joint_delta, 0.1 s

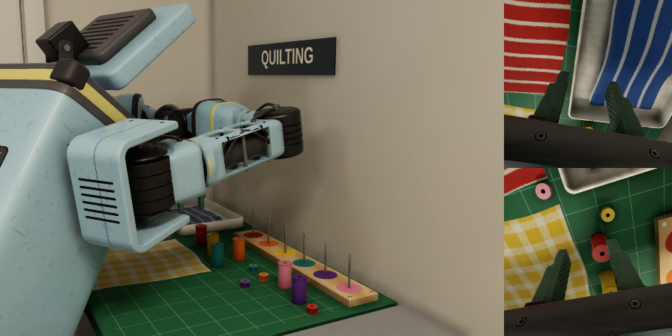R joints 134 19 -93 98 97 -90 24, 503 -42 98, 3 -2 -100, 81 -58 3, 43. L joints 137 19 -100 78 -78 86 -69, 599 91 99, 2 -1 -100, 81 -59 2, 43. Torso joints 279. Base. Camera -560 -808 418, 86 48 -17, 49 -87 0

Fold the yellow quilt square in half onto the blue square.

R500550502585507502550503 L502486505545502498543502 T502 B500500500
